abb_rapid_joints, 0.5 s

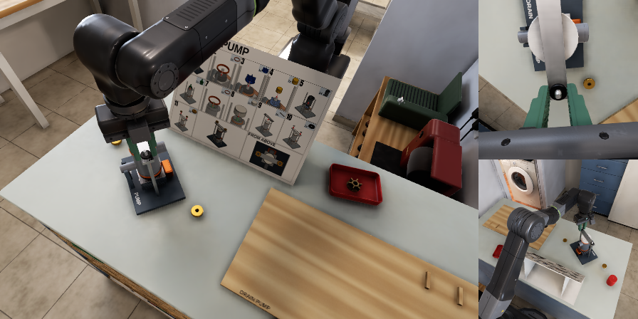R joints 7 57 41 0 82 -60, 734 -144 195, 0 0 -100, -80 60 0, 21. Torso joints 539. Base. Camera 962 153 646, -55 -22 -80, -48 88 9
MoveAbsJ [6.7,56.8,40.6,0.3,82.3,-60.0], vmax, fine, tool0;
g_MoveTo 20.8;
Set_torso [538.8];
Set_base [0.0,0.0,0.0];

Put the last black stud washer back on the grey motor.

MoveAbsJ [6.7,57.2,40.6,0.3,82.0,-60.0], vmax, fine, tool0;
g_MoveTo 33.8;
